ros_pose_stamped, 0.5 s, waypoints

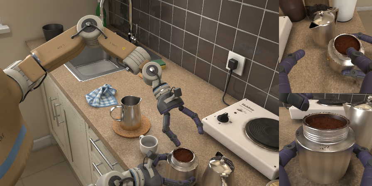R 609 159 43, 75 63 -21, 64 -77 0, 91, tips 0 -55 146, 0 53 147. L 622 225 118, 61 -57 -56, -70 -72 -2, 79, tips 0 48 146, 0 -47 147. Camera 604 -467 699, -17 83 -53, 98 20 1
right_pose: {position: {x: 0.6087, y: 0.1587, z: 0.0429}, orientation: {x: -0.731, y: -0.266, z: -0.590, w: 0.214}}
right_gripper: {position: 0.0910}
right_thumb: {thumb_x: 0.0000, thumb_y: -0.0548, thumb_z: 0.1461}
right_index: {index_x: 0.0000, index_y: 0.0527, index_z: 0.1470}
left_pose: {position: {x: 0.6219, y: 0.2248, z: 0.1176}, orientation: {x: 0.815, y: -0.337, z: 0.441, w: 0.167}}
left_gripper: {position: 0.0788}
left_thumb: {thumb_x: 0.0000, thumb_y: 0.0480, thumb_z: 0.1461}
left_index: {index_x: 0.0000, index_y: -0.0474, index_z: 0.1469}

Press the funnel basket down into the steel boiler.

right_pose: {position: {x: 0.6091, y: 0.1585, z: 0.0427}, orientation: {x: -0.731, y: -0.266, z: -0.590, w: 0.215}}
right_gripper: {position: 0.0923}
right_thumb: {thumb_x: 0.0000, thumb_y: -0.0564, thumb_z: 0.1462}
right_index: {index_x: 0.0000, index_y: 0.0544, index_z: 0.1469}
left_pose: {position: {x: 0.6089, y: 0.2366, z: 0.1406}, orientation: {x: 0.815, y: -0.337, z: 0.441, w: 0.167}}
left_gripper: {position: 0.0789}
left_thumb: {thumb_x: 0.0000, thumb_y: 0.0475, thumb_z: 0.1461}
left_index: {index_x: 0.0000, index_y: -0.0470, index_z: 0.1469}
